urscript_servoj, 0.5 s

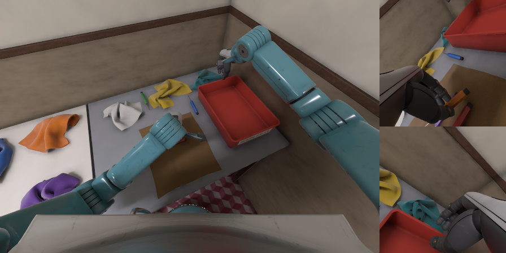R joints 66 20 -48 75 32 -70 29, 669 -139 153, 8 1 -100, 98 17 8, 23, tips 15 28 124, 21 66 126, 4 66 125. L joints 26 8 -48 115 -12 -99 52, 436 45 55, 1 -1 -100, -100 -10 -1, 9, tips 15 -34 125, 21 -57 126, 4 -58 125. Torso joints 294. Base. Head 0 57. Camera 143 0 555, 54 0 -84, 0 -100 0
servoj([1.1478, 0.3508, -0.8379, 1.3153, 0.5634, -1.2183, 0.4975]) # right
rq_move(194) # right
set_thumb([0.015, 0.028, 0.124]) # right
set_index([0.021, 0.066, 0.126]) # right
set_middle([0.004, 0.066, 0.125]) # right
servoj([0.4553, 0.1358, -0.8441, 2.0109, -0.2012, -1.7207, 0.9018]) # left
rq_move(232) # left
set_thumb([0.015, -0.034, 0.125]) # left
set_index([0.021, -0.057, 0.126]) # left
set_middle([0.004, -0.058, 0.125]) # left
set_torso([0.294])
set_base([0.000, 0.000, 0.0000])
set_head([-0.0005, 0.9997])

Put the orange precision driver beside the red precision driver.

servoj([1.1480, 0.3511, -0.8378, 1.3164, 0.5634, -1.2190, 0.4979]) # right
set_thumb([0.015, 0.029, 0.124]) # right
set_middle([0.004, 0.065, 0.125]) # right
servoj([0.4380, 0.0801, -0.8335, 1.9829, -0.3431, -1.8695, 1.0646]) # left
rq_move(255) # left
set_thumb([0.016, -0.043, 0.123]) # left
set_index([0.021, -0.051, 0.124]) # left
set_middle([0.004, -0.056, 0.125]) # left
